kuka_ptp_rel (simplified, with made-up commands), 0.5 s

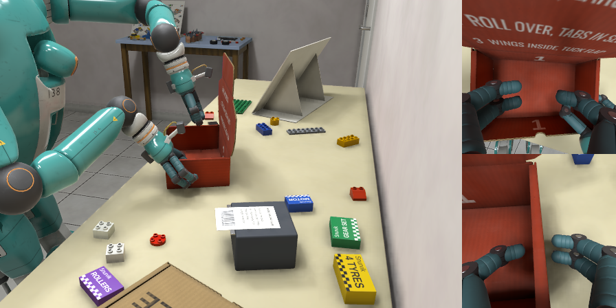R joints 34 35 -43 119 4 -84 147, 485 -143 26, 68 -1 -74, 2 -100 3, 33, tips 0 -26 130, 12 24 130, -12 23 130. L joints 92 37 -79 101 -115 73 1, 503 -8 122, 35 -12 -93, 5 -99 15, 42, tips 0 30 130, 12 -29 130, -12 -29 131. Torso joints 471. Base. Camera 505 -1075 498, 7 91 -40, 100 -7 1

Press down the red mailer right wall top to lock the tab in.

R: PTP_REL {A1 -0.14, A2 -0.04, A3 -0.10, A4 -0.32, A5 0.04, A6 0.27, A7 0.02}
R: GRIP(43.1)
L: PTP_REL {A1 -1.66, A2 9.26, A3 -0.34, A4 8.30, A5 0.36, A6 -1.39, A7 -0.61}
L: GRIP(43.0)
SET_torso({t1 0.9})
